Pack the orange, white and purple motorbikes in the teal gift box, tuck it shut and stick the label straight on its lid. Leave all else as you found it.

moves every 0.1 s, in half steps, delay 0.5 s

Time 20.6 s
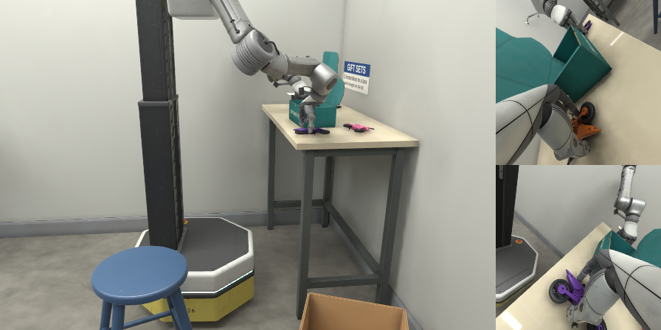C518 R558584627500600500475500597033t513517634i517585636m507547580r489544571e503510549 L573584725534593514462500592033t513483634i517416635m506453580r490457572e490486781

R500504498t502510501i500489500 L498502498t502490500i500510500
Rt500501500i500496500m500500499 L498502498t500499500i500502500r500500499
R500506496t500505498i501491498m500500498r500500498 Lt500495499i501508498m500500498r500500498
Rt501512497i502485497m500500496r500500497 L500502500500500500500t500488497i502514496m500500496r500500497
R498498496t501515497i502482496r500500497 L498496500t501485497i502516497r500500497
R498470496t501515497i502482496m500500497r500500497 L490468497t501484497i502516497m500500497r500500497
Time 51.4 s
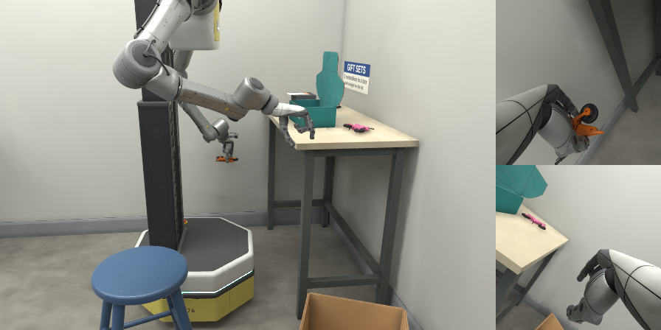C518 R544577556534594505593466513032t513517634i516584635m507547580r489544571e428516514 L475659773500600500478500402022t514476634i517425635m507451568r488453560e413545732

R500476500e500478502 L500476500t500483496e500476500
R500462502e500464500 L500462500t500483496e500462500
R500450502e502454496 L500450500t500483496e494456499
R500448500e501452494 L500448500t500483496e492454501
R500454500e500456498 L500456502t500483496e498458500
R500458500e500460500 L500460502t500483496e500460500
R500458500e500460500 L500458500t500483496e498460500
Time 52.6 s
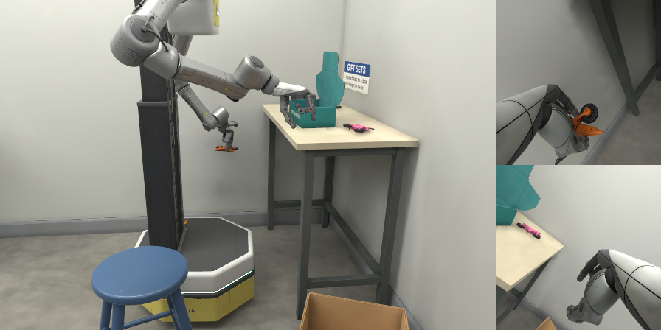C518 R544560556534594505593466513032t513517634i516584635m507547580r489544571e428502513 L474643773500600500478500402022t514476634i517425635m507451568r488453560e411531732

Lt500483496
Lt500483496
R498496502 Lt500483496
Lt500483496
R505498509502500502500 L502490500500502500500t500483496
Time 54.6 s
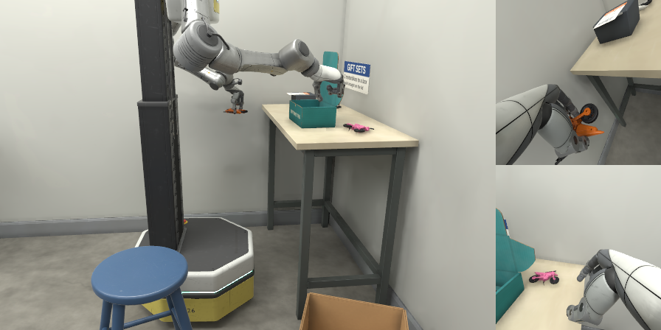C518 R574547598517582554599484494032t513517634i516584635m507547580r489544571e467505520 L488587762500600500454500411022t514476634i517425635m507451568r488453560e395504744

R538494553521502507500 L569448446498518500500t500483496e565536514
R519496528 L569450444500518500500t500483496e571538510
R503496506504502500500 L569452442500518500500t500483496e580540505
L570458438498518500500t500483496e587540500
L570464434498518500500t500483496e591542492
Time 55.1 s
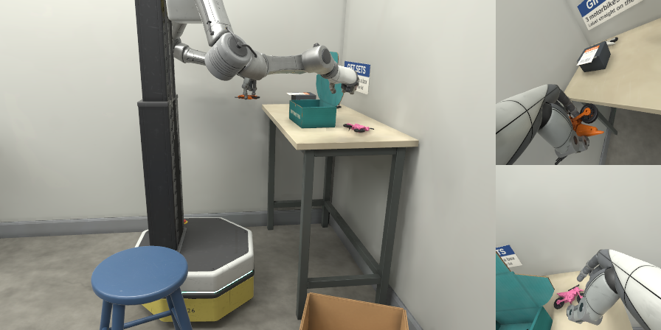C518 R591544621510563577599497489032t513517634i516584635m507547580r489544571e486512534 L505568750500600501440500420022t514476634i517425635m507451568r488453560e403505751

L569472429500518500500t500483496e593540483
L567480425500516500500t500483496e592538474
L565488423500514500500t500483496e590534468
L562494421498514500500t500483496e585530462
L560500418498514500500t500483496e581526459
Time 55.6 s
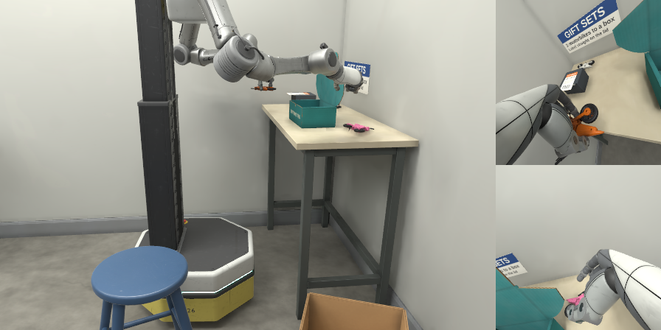C518 R595544626509557581599501488032t513517634i516584635m507547580r489544571e491514539 L526555732500600500426500433022t514476634i517425635m507451568r488453560e428518752

L558502416498514498500t500483496e578520457
L558504416500514498500t500483496e576516454
L558504416500514500500t500483496e574512454
L558504418498514500500t500483496e572508454
L556504418498516500500t500483496e570504454
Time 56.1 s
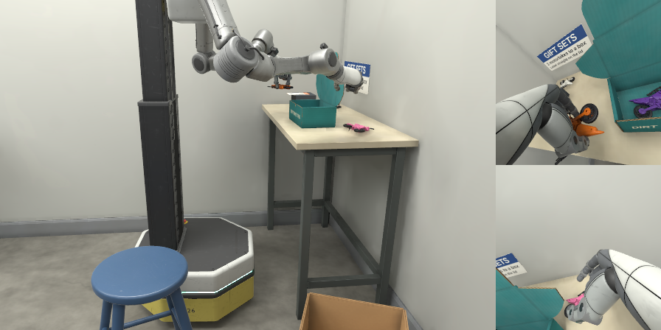C518 R595544626509557581599501488032t513517634i516584635m507547580r489544571e491514539 L544552710499600500417500444022t514476634i517425635m507451568r488453560e452527742

R498498502 L556504418498516498500t500483496e570500452
L556504420498514498500t500483496e566496453
L546502435498510500500t500483496e555494462
L532502453498508500500t500483496e546490483
L515500478t500483496e528492501
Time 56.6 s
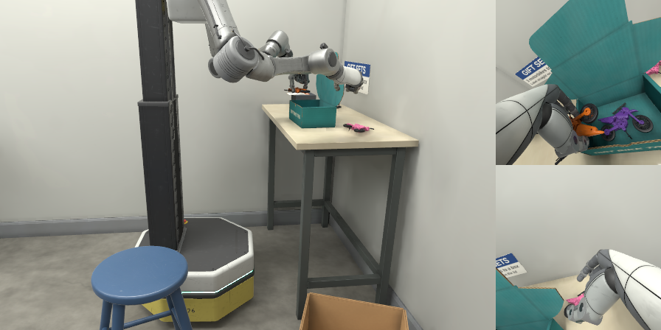C518 R595544626510557581599501488032t513517634i516584635m507547580r489544571e491514539 L559554690500600501411500455022t514476634i517425635m507451568r488453560e469529731

Lt500483496
Lt500483496
Lt500483496
Lt500483496
Lt500483496
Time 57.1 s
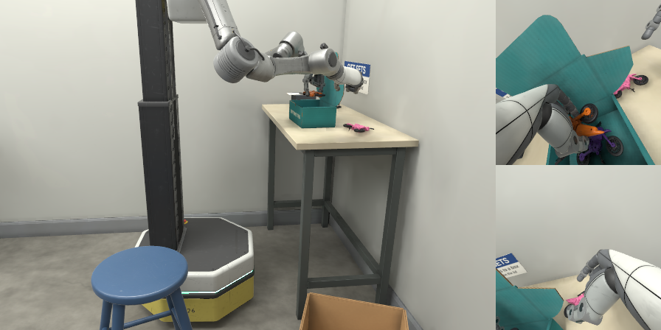C518 R595544626509557581599501488032t513517634i516584635m507547580r489544571e491514539 L572555671500600500407500464022t514476634i517425635m507451568r488453560e486528721

L498498502t500483496
R498498504 L496496502t500483496
Lt500483496
Lt500483496
Lt500483496
Lt500483496
L500516500500502500500t499483496
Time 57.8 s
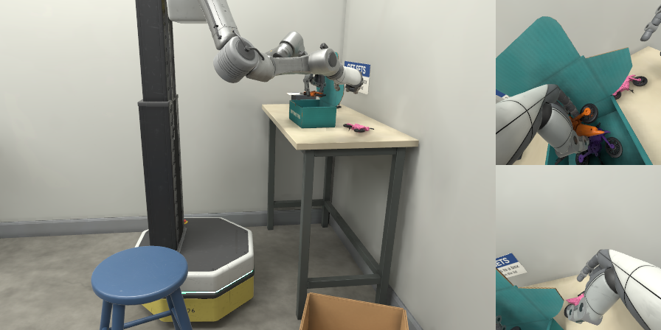C518 R595544626509557581599501488032t513517634i516584635m507547580r489544571e491514539 L572555672500600500407500464022t514476634i517425635m507451568r488453560e486528721

L504544500t499483496
L504564502500502498500t499483496
L500572502500502498500t499483496
L498570502t499483496e491502505
L498560500t499483496e496500504
L498546502t499483496e496500500
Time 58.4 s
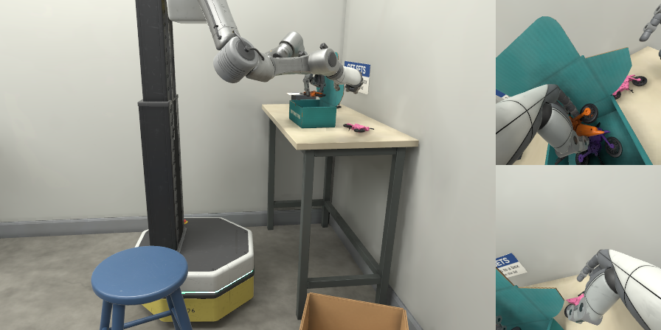C518 R595544626509557581599501488032t513517634i516584635m507547580r489544571e491515540 L572558671500600500406500465022t514476634i517425635m507451568r488453560e485528722

L498534502t499483496e498502498
L498520502t499483496
Lt499483496
Lt499483496
Lt499483496
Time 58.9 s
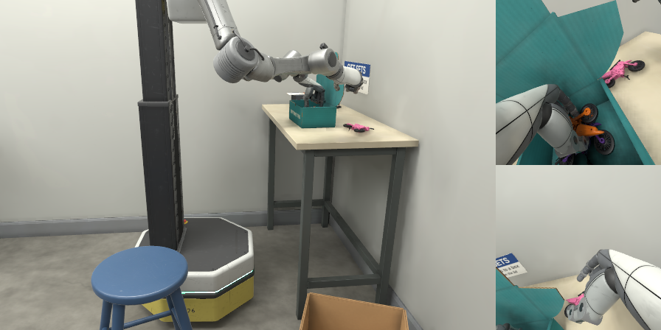C518 R595544626509557581599501488032t513517634i516584635m507547580r489544571e491515540 L572574671500600500406500466022t514476634i517425635m507451568r488453560e483529722

Lt499484496i502516496
Lt500492499i501508499
L498498500t500501500i500500501
L498496500i500499500
hold
L498496502t500501500i500500499
L498494502i500499500
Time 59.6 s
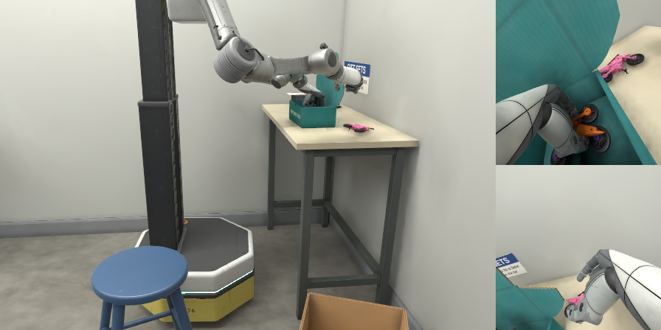C518 R595544626509557581599501488032t513517634i516584635m507547580r489544571e491515540 L572579672500600500406500466022t514476634i516425635m507451568r488453560e482529722

R498498502 L498476502t499505500i500494500m500500501r500501501
L498446502t499505500i500492500m500501506r500502505
L498424504i500495500m500502508r500501505
L497418510t500501500m500502508r501501506e517494508
L488432533m500500506r501501505e507492527
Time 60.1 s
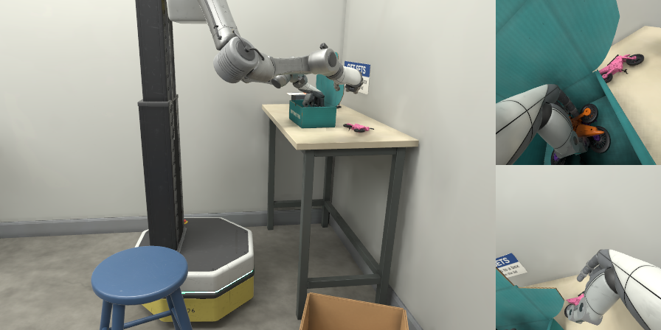C518 R595544626509557581599501488032t513517634i516584635m507547580r489544571e491515540 L572579672500600500406500466025t514478634i516422635m507451568r488453560e482529722

L478452566500502500500m500500504r500501505e484492551
L470470589r500501504e466492569
L465480597500502502500e459488574
L469484597m500500501e457482574
L475486598502502500500e457478574
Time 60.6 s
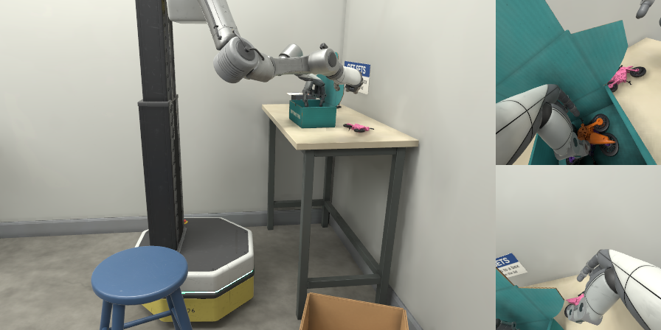C518 R595544626509557581599501488032t513517634i516584635m507547580r489544571e491515540 L572564672501600500406501466033t513483634i516415635m507453576r489455566e483529723

L486488599e465474572
L501492599500502500500e476470570
L515496598500502500500e486466565
L523500597500502500500
L536502593500502500500
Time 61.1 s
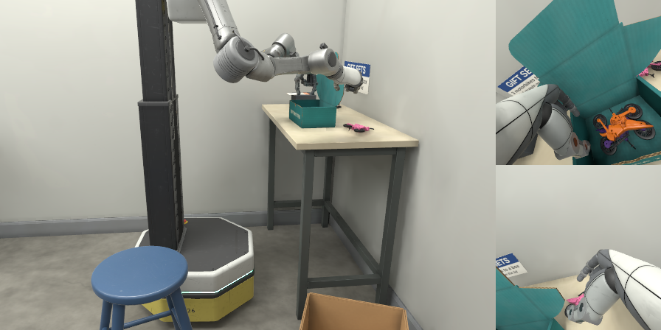C518 R595544626509557581599501488032t513517634i516584635m507547580r489544571e491514540 L564556697500600500405500468032t513483634i516415635m507453580r489456571e471524745

L548506586
L559508581502502498500
L564512576
L566516572500502498500
L568518570500502498500e551474516
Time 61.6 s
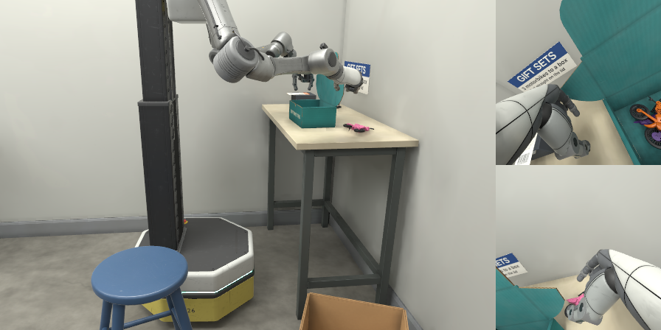C518 R595544626509557581599501488032t513517634i516584635m507547580r489544571e491515540 L568555724500600500405500470032t513483634i516415635m507453580r489456571e468515762

L569518568
L569520566500502498500
L567522568
L564522570502502498500
L560522573502502498500
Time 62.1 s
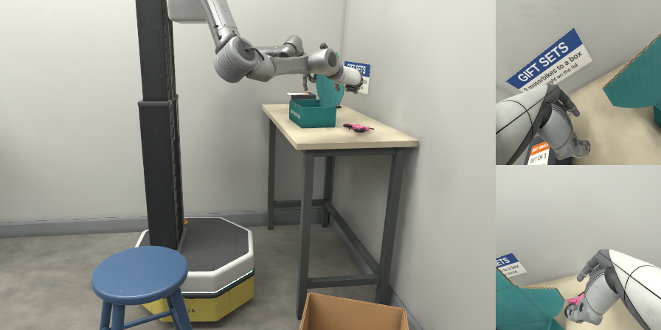C518 R595544626509557581599501488032t513517634i516584635m507547580r489544571e491515540 L583558744500600500404500472032t513483634i516415635m507453580r489456571e475510767

L556522577502502498500
L550522570
L542518557502502498500
L526510535
L509502513
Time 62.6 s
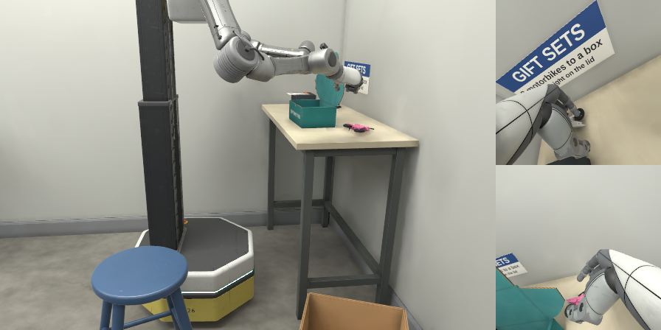C518 R595544627510557581599501488032t513517634i516584635m507547580r489544571e491515540 L604565766500600500404500474032t513483634i516415635m507453580r489456571e494502768

hold
hold
L498498498500500500500
hold
L498504496
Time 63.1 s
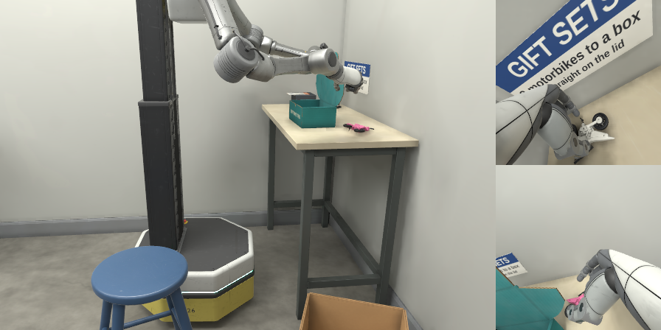C518 R595544627509557581599501488032t513517634i516584635m507547580r489544571e491515540 L615570781500600500403500475032t513483634i516415635m507453580r489456571e505497766

L499520492500502500500
L499536490
L501542490500502500500
L501540494
L498536496
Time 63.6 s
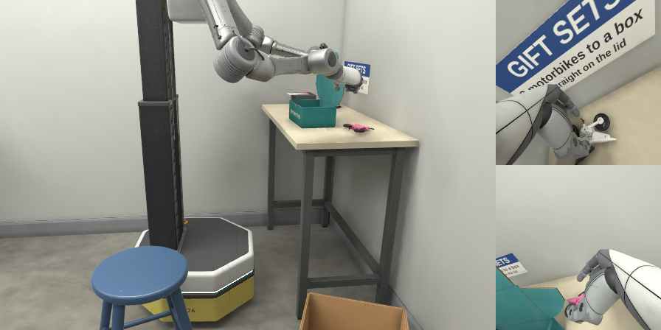C518 R595544627509557581599501488032t513517634i516584635m507547580r489544571e491515540 L615570781500600500403500475032t513483634i516415635m507453580r489456571e505497765

L496530498
L498514498
hold
hold
L496498500
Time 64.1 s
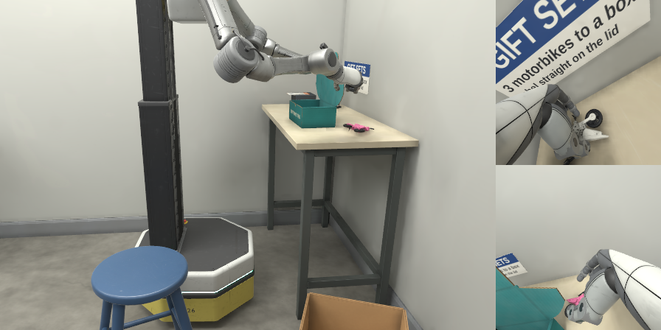C518 R595544627509557581599501488032t513517634i516584635m507547580r489544571e491515540 L616580780500600500403500477032t513483634i516415635m507453580r489456571e509499760

hold
Lt500499500i500502500
L496498498t501495500i500506500
Lt501492500i500509500
L496500500t502490500i500510500
Lt500498500i500503500
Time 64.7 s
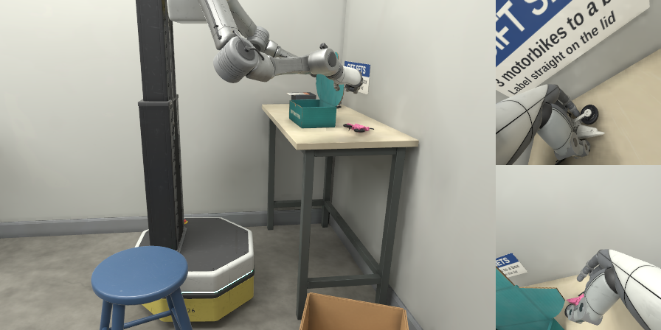C518 R595544627509557581599501488032t513517634i516584635m507547580r489544571e491515540 L616584780500600500403500477032t513483634i516415635m507453580r489456571e511500757

L498500498t500493498i501508498m500500498r500500498
Lt501487497i502514496m500500496r500500497
Lt501485496i502515496r500500497
L496490498t501483496i502516496m500500497r500500497
L494458497t501483497m500500497r500500497
